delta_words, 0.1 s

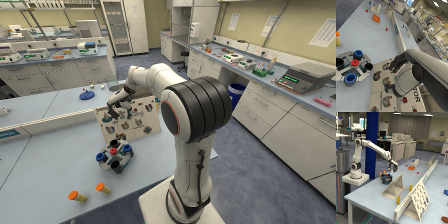R -281 494 491, -1 100 -1, -100 -1 8, 54, tips 21 29 176, 34 104 178, 9 104 178, -14 58 93, -31 55 84. Base. Camera 759, 0 68 73, 100 0 0

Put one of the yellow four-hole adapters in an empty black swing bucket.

R right 27 up 16 away 46 cw 1 tipright 1 open 1t500500500m500500500r500500500l500500500 B500500500
